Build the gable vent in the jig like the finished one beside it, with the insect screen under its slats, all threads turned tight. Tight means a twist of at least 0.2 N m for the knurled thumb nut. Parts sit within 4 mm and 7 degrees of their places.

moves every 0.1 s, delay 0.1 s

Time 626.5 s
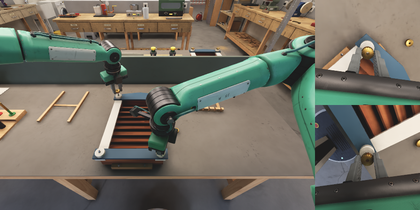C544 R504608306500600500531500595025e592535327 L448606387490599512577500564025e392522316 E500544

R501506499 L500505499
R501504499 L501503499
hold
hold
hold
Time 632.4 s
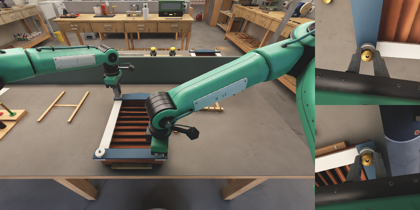C544 R503611306500600500490500401025e588527327 L447612388500600500491500400025e387538319 E500544

R499502501501546501500 L499502500500545500500
R499502501501557501500 L499502500501555500500e500505501
R500502501501559501500e498493498 L499502500501556500500
R500502501501559501500 L499502500501556500500
R500502501501559501500e496490497 L499502500501557500500
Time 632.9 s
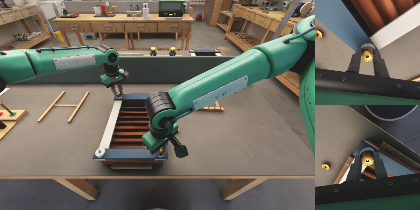C544 R504612307500600500419500441025e588524326 L447612388500600500422500437025e387540319 E500544

R500502501500558501500 L499502500501557500500
R501502501500559501500 L500502500501557500500e501506502
R501502501501559501500 L500502501500556500500
R501502500501558501500e495489497 L500502501500553500500e502504501
R501502500501558501500 L500502500501534500500
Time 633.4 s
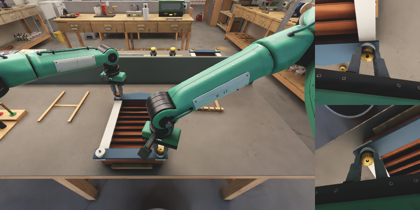C544 R504612307500600500409500541025e586519325 L447612388500600499405500532025e386543319 E500544

R501502500501555501500 L500502500501514500500
R501502500500536501500e497493497
R501502500500515500500
hold
hold
